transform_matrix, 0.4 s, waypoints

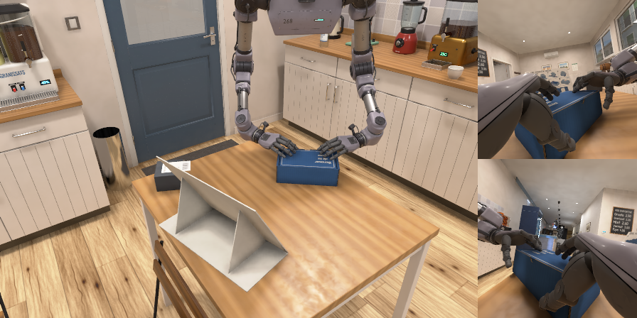R 241 -55 72, 24 74 -62, 73 28 62, 85, tips 15 -3 124, 25 97 125, 5 98 125, -15 99 122, -39 97 106. L 261 92 73, 4 -78 -62, -63 47 -62, 86, tips 15 4 125, 25 -97 126, 5 -97 125, -15 -98 122, -38 -96 106. Base. Camera 1537 -213 810, -86 -4 -51, -3 100 -4
right matrix: -0.636 0.732 0.244 0.241 0.607 0.280 0.743 -0.055 0.476 0.621 -0.623 0.072; gripper: 0.085; thumb: 0.015 -0.003 0.124; index: 0.025 0.097 0.125; middle: 0.005 0.098 0.125; ring: -0.015 0.099 0.122; little: -0.039 0.097 0.106
left matrix: -0.777 -0.629 0.037 0.261 -0.415 0.467 -0.781 0.092 0.474 -0.622 -0.624 0.073; gripper: 0.086; thumb: 0.015 0.004 0.125; index: 0.025 -0.097 0.126; middle: 0.005 -0.097 0.125; ring: -0.015 -0.098 0.122; little: -0.038 -0.096 0.106
base: 0.000 0.000 0.000

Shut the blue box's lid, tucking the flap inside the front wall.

right matrix: -0.633 0.736 0.242 0.241 0.607 0.277 0.744 -0.056 0.481 0.618 -0.622 0.070; index: 0.025 0.096 0.125; ring: -0.016 0.098 0.122; little: -0.037 0.092 0.108
left matrix: -0.773 -0.633 0.034 0.261 -0.416 0.466 -0.781 0.090 0.479 -0.618 -0.623 0.071; ring: -0.016 -0.098 0.122; little: -0.039 -0.098 0.105
